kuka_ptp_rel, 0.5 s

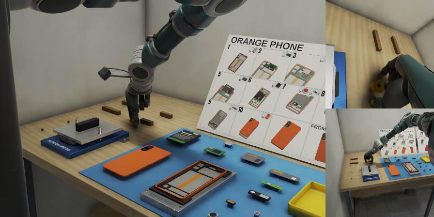R joints 62 88 -100 94 40 -26 66, 442 -526 19, 0 -2 -100, 93 -37 1, 26, tips 15 18 124, 15 75 126, 6 44 74, -10 41 66, -22 39 59. Torso joints 748. Base. Camera -471 23 409, 77 -55 -31, -58 -81 1

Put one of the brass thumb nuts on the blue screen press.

GRIP(12.1)
SET_thumb({thumb_x 0.0, thumb_y 6.3, thumb_z 0.1})
SET_index({index_x 0.2, index_y -9.2, index_z 0.1})
